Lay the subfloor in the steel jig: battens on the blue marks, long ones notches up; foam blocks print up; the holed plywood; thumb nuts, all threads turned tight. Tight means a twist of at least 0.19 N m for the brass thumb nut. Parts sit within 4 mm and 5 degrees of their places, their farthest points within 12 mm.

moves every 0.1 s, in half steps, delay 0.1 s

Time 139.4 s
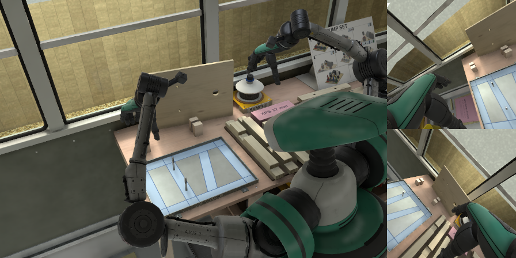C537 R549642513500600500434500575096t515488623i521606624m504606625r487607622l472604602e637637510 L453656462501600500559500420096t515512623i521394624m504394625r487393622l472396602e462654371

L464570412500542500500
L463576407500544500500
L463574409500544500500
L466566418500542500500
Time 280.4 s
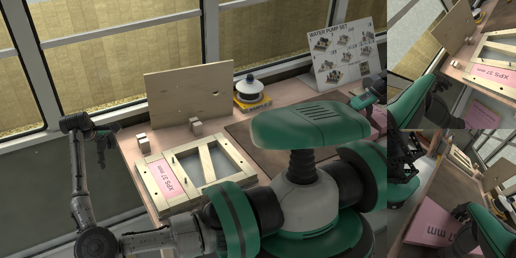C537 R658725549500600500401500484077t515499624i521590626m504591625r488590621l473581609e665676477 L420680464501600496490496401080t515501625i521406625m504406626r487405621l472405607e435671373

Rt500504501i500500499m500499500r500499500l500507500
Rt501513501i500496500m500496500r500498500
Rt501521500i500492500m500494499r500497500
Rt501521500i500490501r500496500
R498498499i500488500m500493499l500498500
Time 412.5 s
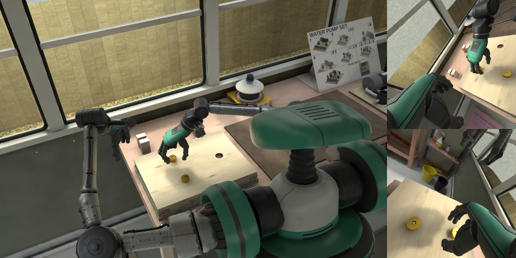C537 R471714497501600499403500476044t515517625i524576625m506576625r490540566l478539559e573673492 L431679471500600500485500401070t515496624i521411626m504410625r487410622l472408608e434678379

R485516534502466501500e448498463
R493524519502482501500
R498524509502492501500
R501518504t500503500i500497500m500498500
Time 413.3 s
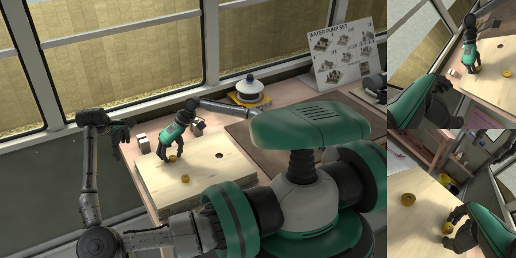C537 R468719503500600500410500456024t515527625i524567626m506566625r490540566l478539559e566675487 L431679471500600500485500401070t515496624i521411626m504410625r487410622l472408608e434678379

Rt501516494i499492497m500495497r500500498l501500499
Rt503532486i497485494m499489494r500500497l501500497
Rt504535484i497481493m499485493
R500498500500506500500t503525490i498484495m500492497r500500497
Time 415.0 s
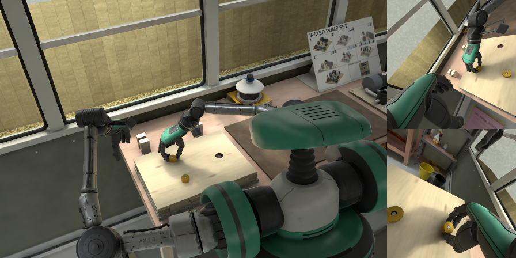C537 R469719503500600500401500489018t514531623i525567625m506561623r490542556l478542551e574671492 L431679471500600500485500401070t515496624i521411626m504410625r487410622l472408608e434677379

R498500499500574500500e512476505
R498498499500556500500
R496498499501526502500t508533485
hold
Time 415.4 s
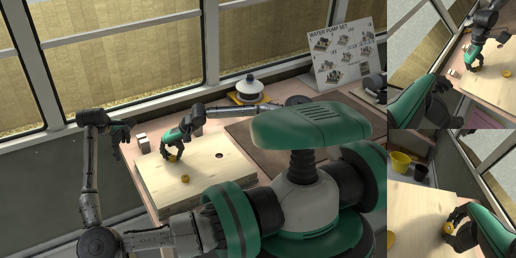C537 R469719503500600500404500528019t513530623i524566625m505561623r490543556l478542551e576667493 L431678471500600500485500401070t515496624i521411626m504410625r487410622l472408608e434677379

Rt509534484i497481493
hold
R496500499499522498500e495510497
R496500499499560498500e483516492
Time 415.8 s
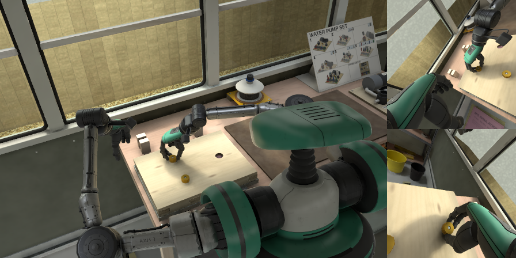C537 R469719503500600500404500529019t513530623i524566625m505561623r490543556l478542551e576667493 L431678471500600500485500401070t515496624i521411626m504410625r487410622l472408608e434678379

R496500499500576500500
R494500500501552502500
Rt511535484
hold
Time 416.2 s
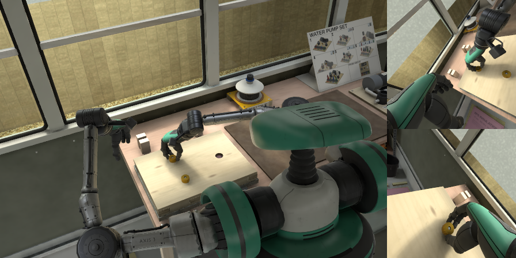C537 R469719503500600500422500563018t510530623i524565624m505561622r490543556l478542551e573668491 L432678470500600500485500401070t515496624i521411626m504410625r487410622l472408608e434678379

Rt514535484
R496500501500504500500
R496500501500524500500
R496500501500550500500e467500480
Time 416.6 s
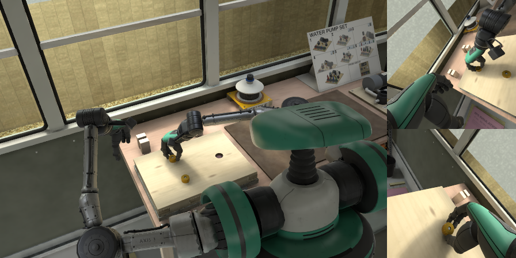C537 R469719503500600500425500567018t510530623i524565624m505561622r490543556l478542551e573668491 L432678471500600500485500401070t515496624i521411626m504410625r487410622l472408608e434678379

R496500499500548500500t515534484m500491496
R493500498m500494497
hold
Rt518533485m500495498
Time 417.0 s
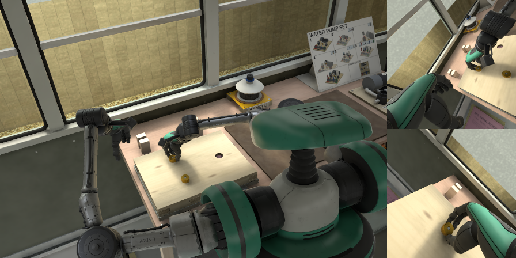C537 R469719503500600500441500581016t509531623i524564624m505559622r490543556l478542551e569668489 L432678471500600500485500401070t515496624i521411626m504410625r487410622l472408608e434677379

hold
R492500500499508498500
R491500498499522498500
R493500498500528500500t519532485i497483494
R493500498501520502500i497484494
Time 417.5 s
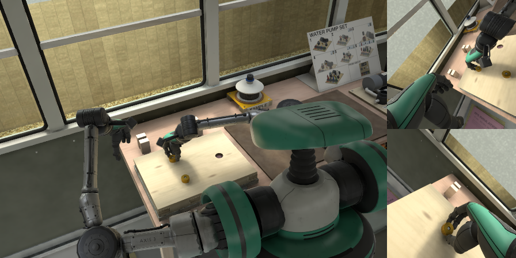C537 R469719503500600500450500586016t509530623i524564624m505559622r490543556l478542551e567668487 L432678471500600500485500401070t515496624i521411626m504410625r487410622l472408608e434677379

Rt520532485m501496498
hold
hold
Rt515528489i497486495m500496499
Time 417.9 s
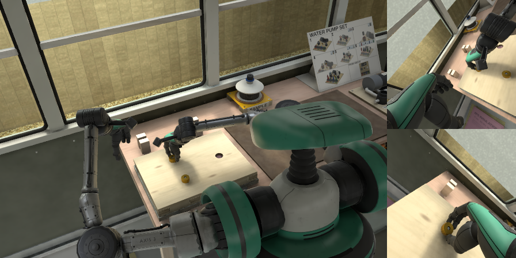C537 R470719503500600500452500588016t510531623i524565624m506559622r490543556l478542551e567668487 L432678471500600500485500401070t515496624i521411626m504410625r487410622l472408608e434677379

Rt508512497i499494498m500498499
Rt500499500i500501500m499500500
R491500498m500501500
Rt501499500i500502500m500502500
Rt503500500i500503500m500503500
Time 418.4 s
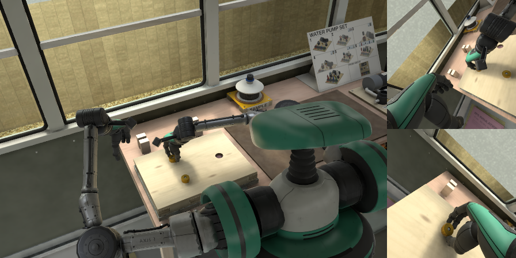C537 R469719503499600500453500588021t507527623i524565624m505560622r490543556l478542551e566668487 L431679471500600500485500401070t515496624i521411626m504410625r487410622l472408608e434677379

Rt504497500i500505500m500506500
Rt507494501i500505501m500510502r500497503l500499501
Rt510494501m501508503r500498506l501498505
Rt508497501r500499505l500498504
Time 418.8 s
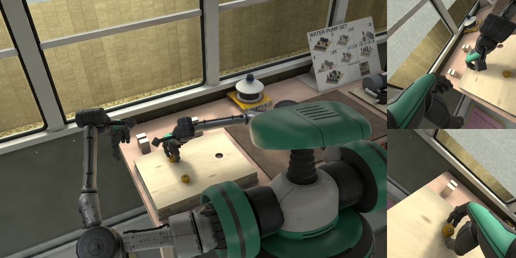C537 R468719503499600500453500588034t512522624i524571625m506570624r490540558l478541552e566668486 L431679471500600500485500401070t515496624i521411626m504410625r487410622l472408608e434677379

R500500500499498498500m501502501r500500503l501499506
R500500500499472498500r500500502
R500500500500440500500t501500501r500500502l501500504
R502500501500418500500r500500504
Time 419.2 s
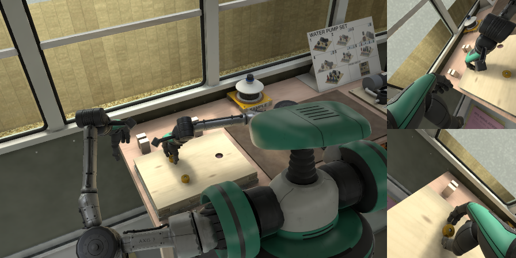C537 R468719503500600500437501578036t517520624i524572625m507571625r490540563l479539558e569669489 L431679470501600500485500401070t515496624i521411626m504410625r487410622l472408608e434677379

R502500501500412500500t498505500i500498500m500499500
R502500501500412500500t497501500i500500501m500500501e533524520
R501500502501412502500i500501500r500500501
R501500502501410502500t498499500i500501500e505516503
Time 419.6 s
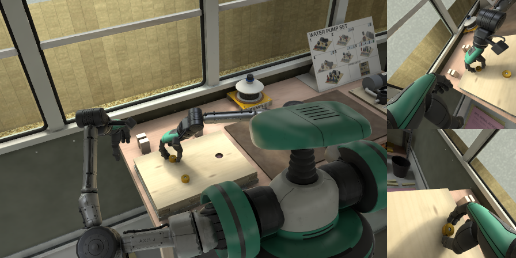C537 R469719503501600500404501528034t516522625i524571626m507571626r490540566l479539559e575674493 L431679471500600500485500401070t515496624i521411626m504410625r487410622l472408608e434677379

R501500502501410502500e483512492
R499498502501412502500e465504479
R499498502500414500500t500502500i500498500m500497500e441498461
R500498500501438502500t500508500i500493500m500494500
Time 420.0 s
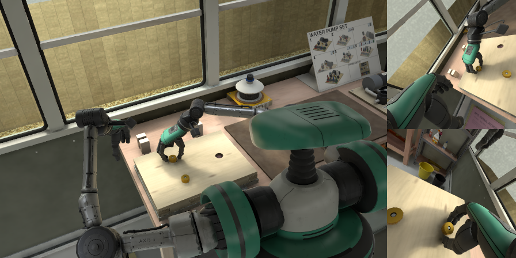C537 R469719503500600500403500475034t515522625i524572625m507571626r490540566l479539559e569675489 L431679471500600500485500401070t515496624i521411626m504410625r487410622l472408608e434678379

R499498498501470502500t500505500i500489500
Rt500505500i500495500m500494500
Rt500504499m500497499
Rt502522493i498490496m499491496r500500498l500500499
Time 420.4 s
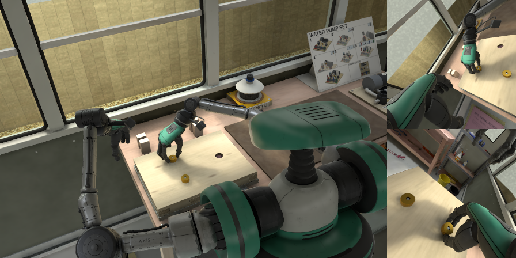C537 R468719503500600500410500456024t515527625i524567626m507564626r490540566l479539559e565675486 L431679471500600500485500401070t515496624i521411626m504410625r487410622l472408608e434678379

R502500501502502499500t504536485i497481493m499485492r500500497l500500497
R501498502502530499500t505539481i497477491m499483491
R500498500500564500500t505536483i497477492m499485493r500500497e554476536
R502498499498560501500t505529488i497481494m499489495r500500497l501501498
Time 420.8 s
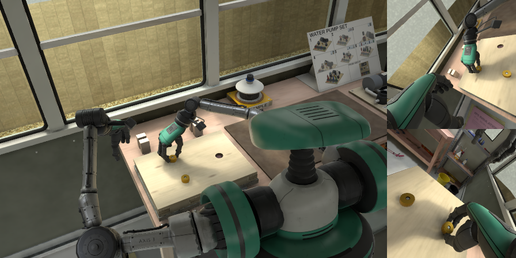C537 R468719503501600500403501475018t511531624i526566625m506562624r490540563l479539557e571673490 L431679471501600500485500401070t515496624i521411626m504410625r487410622l472408608e434678379

R500498500499532502500t508530488m499488495l501501498
Rt512530488r500500497l501501498
R500498500500502500500t512528489l500500498
R499498498t511525490i496483494m500493497r500501497l500500498
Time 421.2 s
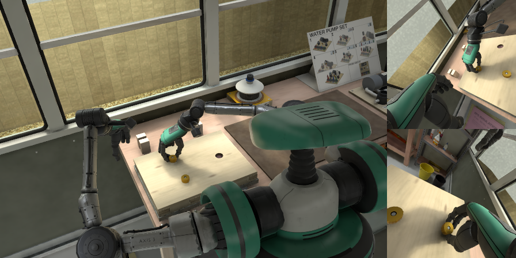C537 R469719504500600500401500488016t511532623i526566626m506559623r490540559l479540554e574671492 L431679471500600500485500401070t515496624i521411626m504410625r487410622l472408608e434678379

R499498498500508500500t511522492i496484495m500495498l500500498
R499498498500526500500t511521493i496485495m500496498r500501498l500501498
R499498498500536500500t511520493
Rt511519493m500497499r499501499
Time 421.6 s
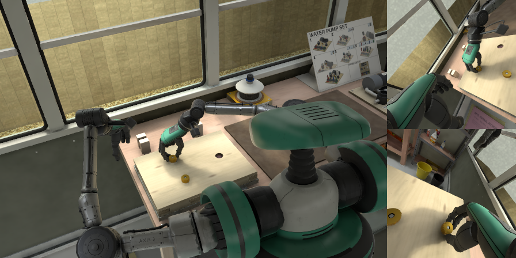C537 R469719504500600500400500499016t511531623i525566625m506559623r490541557l479541552e575669493 L431679471500600500485500401070t515496624i521411626m504410625r487410622l472408608e434678379

R499498496500510500500t512519494m500498500l500501499
Rt513519493m500498499r500501499
Rt514521493i496485495m500497499r500501499
R499498496500502500500
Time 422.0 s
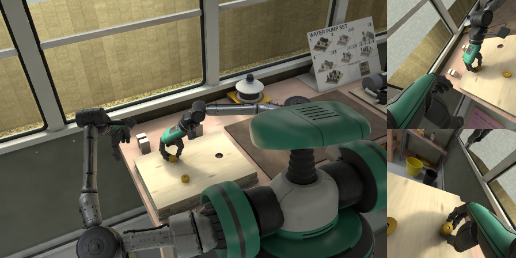C537 R469719504500600500400500506016t510531623i525566625m506559623r490542556l478542551e576668493 L431679471500600500485500401070t515496624i521411626m504410625r487410622l472408608e434678379

R499498496499516498500e502500499
R498500494499534498500t515522492i497484495e502498499
R498500494500534500500
R498498494
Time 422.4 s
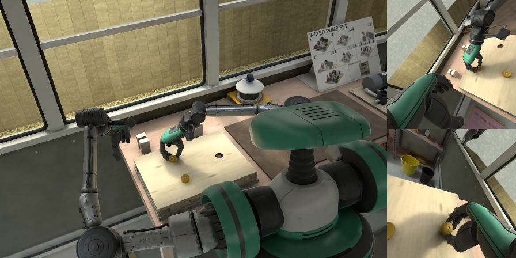C537 R469719504500600500402500520015t511532623i524566625m506558623r490543556l478542551e576668493 L431679471500600500485500401070t515496624i521411626m504410625r487410622l472408608e434677379

Rt515520493m500497498
hold
Rt514518494i497485495
hold
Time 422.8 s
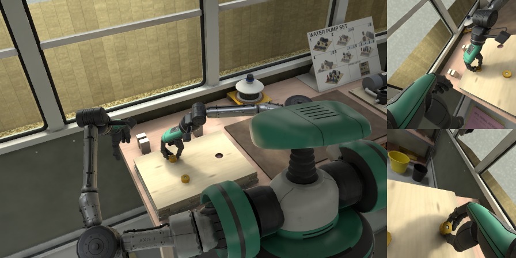C537 R469719505500600500403500524013t512532623i524565625m506555621r490543556l478542551e577668493 L431679471500600500485500401070t515496624i521411626m504410625r487410622l472408608e434677379

hold
R495488489t512515495i499488496
R495478489t505506499i500495499
R495470489t500501500i500499500
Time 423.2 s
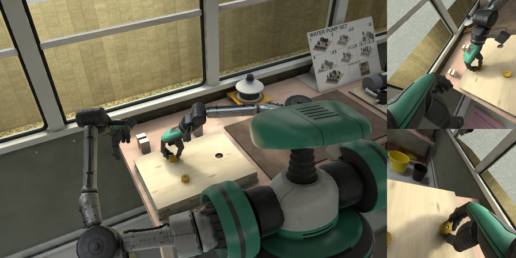C537 R469719505501600500403501524014t512531624i523565625m506555621r490543556l478542551e576667493 L431679471500600500485500401070t515496624i521411626m504410625r487410622l472408608e434678379

R497464488t500500499i500501500m500501500
R499472490t501501499i500502500m500502500
Rt501495500i500505500m500508502r500499502l500499501
Rt502489501i500510500m500515503r500498506l501497503
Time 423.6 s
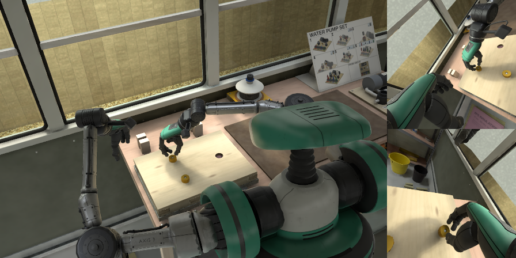C537 R468714503500600500403500524015t512532623i523566625m506556621r490543556l478542551e576665492 L431678470500600500485500401070t515496624i521411626m504410625r487410622l472408608e434677379

Rt503487501i501511500m500518503r500499505l500499504
Ri501507500r500499503l501498504
Ri501502500m500507501r500500502l500499505
Rr500500502
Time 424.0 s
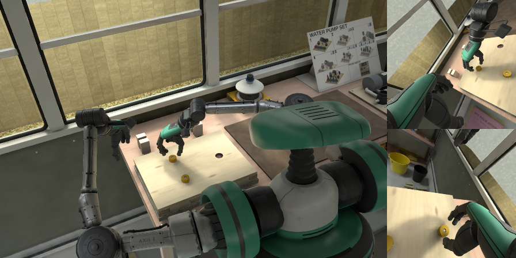C537 R469714503500600500403500524042t515518624i524577625m506575625r490541561l479539556e576666493 L431679471500600500485500401070t515496624i521411626m504410625r487410622l472408608e434677379

R500502500r500500502l500500503
R500510500m500501500r500500502
R500520500r500500502l501500501
R500526500r500500502
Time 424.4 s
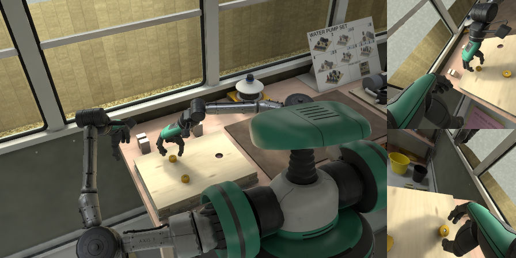C537 R468715503500600500403500524044t515518624i524577625m506576625r490541564l478539559e576666493 L431679471500600500485500401070t515496624i521411626m504410625r487410622l472408608e434677379

R500526500t500502500i500497500m500498500r500500502
R502516499t500508500i500491500m500492500
Rt500511500i500488500m500489500
Rt500511500i500488500m500489500
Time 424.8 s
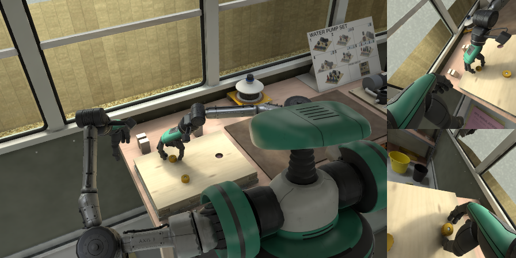C537 R469719503500600500403500524031t515523624i524569626m506569625r490541566l479539559e576668493 L431679471500600500485500401070t515496624i521411626m504410625r487410622l472408608e434677379

Rt500509500i500494500m500496500
Rt500497500i499500499m500496500
Rt501508498i499493498m500497499
Rt503523492i498485495m500490496r500500498l500501498
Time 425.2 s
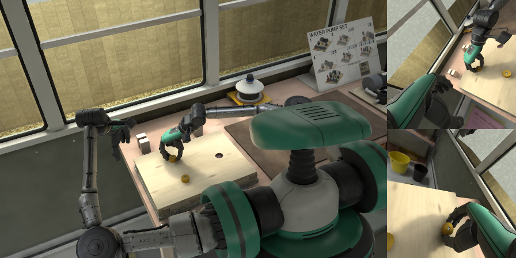C537 R469719503500600500403500524023t514526624i524565625m506562625r490541566l479539559e576668493 L431679471500600500485500401070t515496624i521411626m504410625r487410622l472408608e434677379

Rt505538484i497478493m499485492r500500497l500500497
Rt506542479i496476490m499483491
R499500498500506500500t506539482i496477491m499486493r500500497l501500498
R499502498499538498500t505531488i496480494m500490496r500500497l501501498e493502496
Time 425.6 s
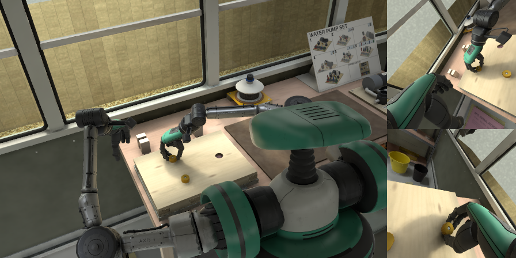C537 R469719503500600500404500527017t513529624i526564625m504558623r490541562l479539556e576668493 L431679471500600500485500401070t515496624i521411626m504410625r487410622l472408608e434677379

R498502499499566498500t505527490i496483494m501492497l501501498e485508492
R498502499500556500500t506528490r500500497l500500498
Rt509527490m501493497l500500498
Rt511523492i496486495m500494497r500501497l500500498
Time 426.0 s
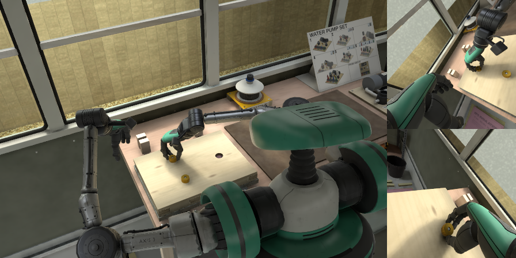C537 R469719503500600500416500554017t509529623i525563625m506559623r490540559l479540554e574669492 L431679471500600500485500401070t515496624i521411626m504410625r487410622l472408608e434678379

Rt512521493i496488496m500496498l500501498
Rt512520494i497488496r500501498
R498500499500510500500t513520494r499501498l500501499
R499500498500526500500t513522493i497487496m500495498l500501499
R499500496500528500500t513523493r499501499
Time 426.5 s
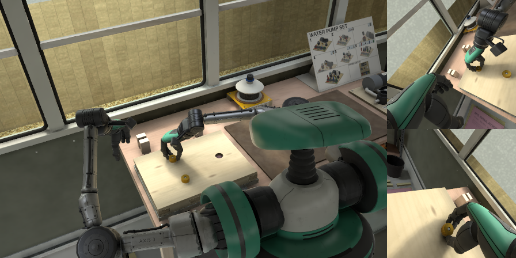C537 R469719504500600500420500560017t509529623i525563625m506559623r490542556l478541551e574668492 L431679471500600500485500401070t515496624i521411626m504410625r487410622l472408608e434678379

R497500497t514524492i497486495m500495498r500501499
R497500497499506498500t516524492i497485495m500494498
hold
hold
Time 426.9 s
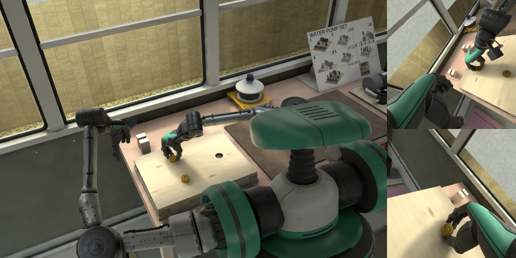C537 R469719504500600500424500566017t508529623i525563625m506559623r490543556l478542551e573668491 L431679471500600500485500401070t515496624i521411626m504410625r487410622l472408608e434678379

R497500497500502500500t513518495i497489496m500496498
Rt505506499i499496499m500499499
Rt500499500i500501500m500501500
Ri500502500m500501500
Rt501499500i500502500m500502500
Rt502498500i500503500m500503500
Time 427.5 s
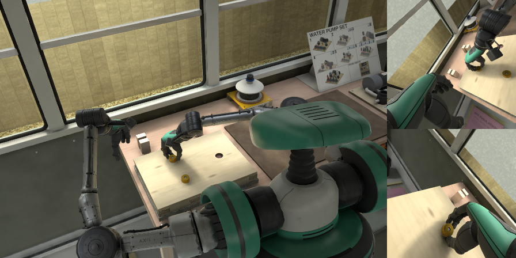C537 R469719503500600500425500566020t506527623i524564625m506560623r490543556l478542551e572668491 L431679471500600500485500401070t515496624i521411626m504410625r487410622l472408608e434678379

Rt503495500i500507500m500508501r500499501l500499501
Rt507493501i500509500m500511501r500499502
Rt507495501i499509500m500509501r500500505l501498505
Rt505499501i499506500r500499504l501499504
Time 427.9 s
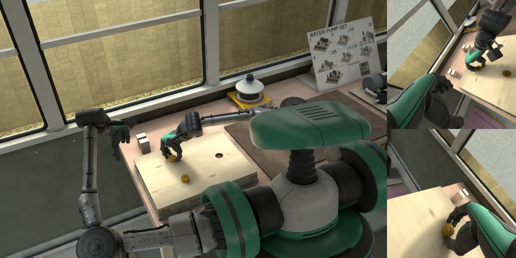C537 R468719503500600500425500566034t511521624i524571625m506569624r490542557l478541552e572668491 L431679471500600500485500401070t515496624i521411626m504410625r487410622l472408608e434678379

Rt504498501m500504501r500499507l501498504
R501492498t503496500i500502500m500505500l500499504
R501484496500496500500t503495500m500504500r500499504l500500504
R504474491500488500500t501497500m500502500r500500502
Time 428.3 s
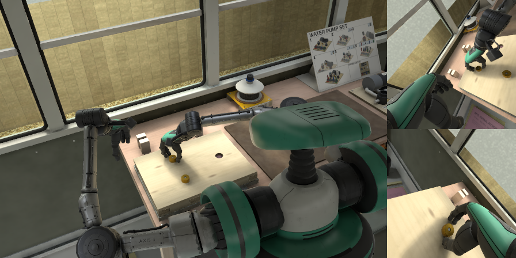C537 R469718503500600500425500566042t516518624i523576625m506575625r490541564l479538558e572667491 L431679471500600500485500401070t515496624i521411626m504410625r487410622l472408608e434678379

R508472483500478500500t499500500
R514478471500464500500
R520486461500450500500
R523494450500440500500
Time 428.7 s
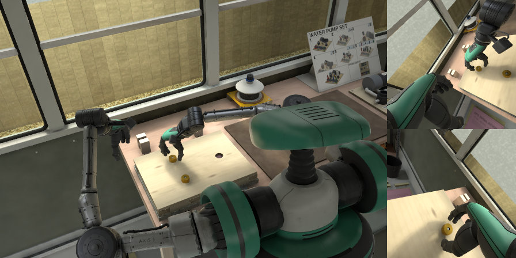C537 R470714499500600500414500551044t515517624i524576625m506576625r490540566l478539559e577667493 L431679471501600500485500401070t515496624i521411626m504410625r487410622l472408608e434678379

R524498447500434500500
R524498445498434501500
R522498448498434501500e519520509
R522500448499434498500
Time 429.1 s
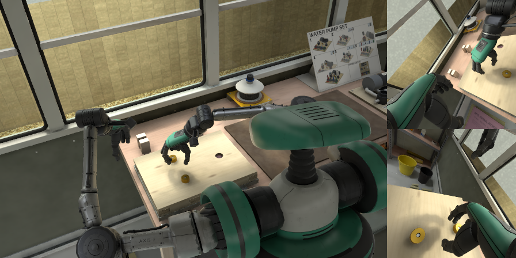C537 R476713487500600500400500503044t515517624i524576625m506576625r490540566l478539559e583672496 L431679471501600500485500401070t515496624i521411626m504410625r487410622l472408608e434678379

R523500450499436498500
R520506455500442500500
R517510464498452501500
R512520476500468500500
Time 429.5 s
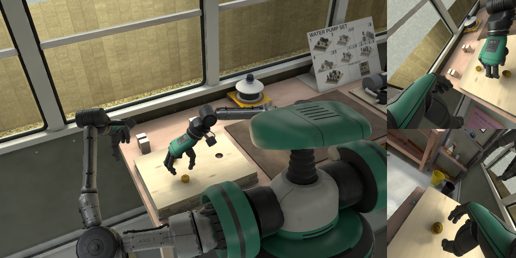C537 R479714479500600501406500467044t515517624i524576625m506576625r490540566l478539559e583677496 L431679471500600500485500401070t515496624i521411626m504410625r487410622l472408608e434677379

R506524486500484500500
R502522493500494500500
R501518498t500503500i500498500m500498500
Rt500508500i500492500m500492500
